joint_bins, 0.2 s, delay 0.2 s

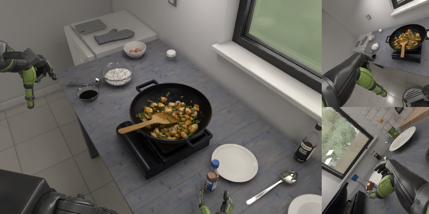R joints 22 -6 97 113 -115 73 -166, 309 -569 125, 99 13 0, 13 -99 0, 69, tips 15 5 125, 21 89 125, 4 89 125, -12 90 122, -27 88 109. L joints 151 7 -80 84 -66 104 -97, 290 -59 537, 0 0 -100, -100 0 0, 72, tips 15 12 123, 15 -106 124, 6 -44 75, -10 -40 66, -21 -39 60. Torso joints 460. Camera -163 -491 984, 70 16 -69, 22 -98 -1

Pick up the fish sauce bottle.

134 128 131 124 125 129 121 184 128 128 128 128 128 128 128 128 128 128 128 128 128 128 128 128 128 128 128 128 128 128 191 128 128 128 128 128 128 128 128 128 128 128 128 128 128 128 128
